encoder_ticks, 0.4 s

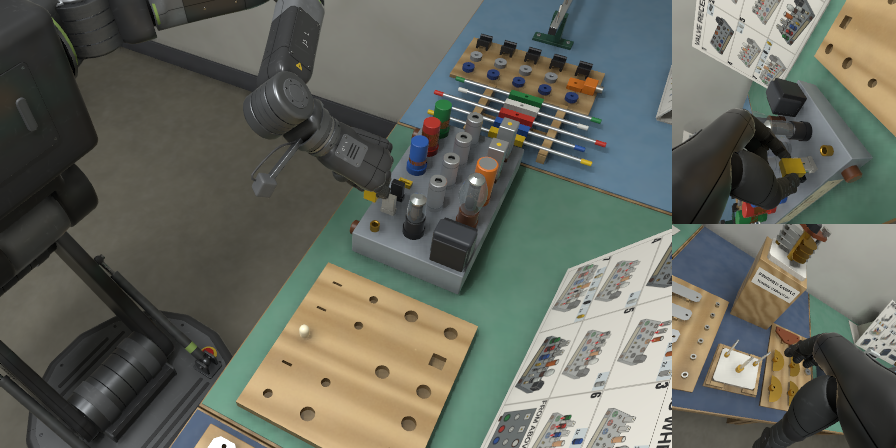R joints 111 75 -87 117 -105 84 -128, 443 -353 248, 0 0 -100, 98 -19 0, 96, tips 15 -12 123, 21 106 124, 4 106 125, -13 107 122, -28 104 102. L joints 97 57 -99 120 46 -93 60, 465 310 116, -4 46 -89, -100 -8 0, 7, tips 15 -31 124, 15 -62 126, 7 -45 62, -10 -42 56, -22 -42 51. Torso joints 309. Base. Camera 773 -259 807, -35 54 -77, 84 54 -1
3315,2899,1056,3375,854,3008,596,96,15,-12,123,21,106,124,4,106,125,-13,107,122,-28,104,102,3147,2691,919,3415,2568,992,2730,7,15,-31,124,15,-62,126,7,-45,62,-10,-42,56,-22,-42,51,309,0,0,2048

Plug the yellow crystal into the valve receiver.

3308,2899,1067,3375,854,3013,595,96,15,-12,123,21,106,124,4,106,125,-13,107,122,-28,104,102,3152,2799,920,3389,2556,1076,2627,0,17,-50,117,18,-42,118,7,-45,62,-10,-42,56,-21,-42,50,308,0,0,2048
